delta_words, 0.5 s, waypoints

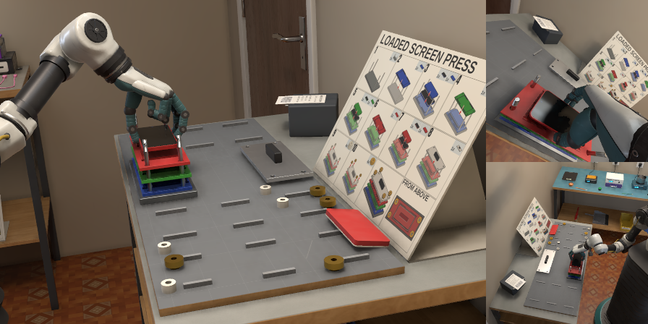R -189 360 1277, 1 100 -2, 97 0 24, 61, tips 15 8 124, 24 84 125, 6 85 125, -10 43 56, -22 41 51. Base. Camera 1327, -2 32 95, 100 7 0

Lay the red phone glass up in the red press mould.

R right 1 down 14 tipnear 1 close 14t500514500i500491500m500494499r500500500l500500500 B500500500
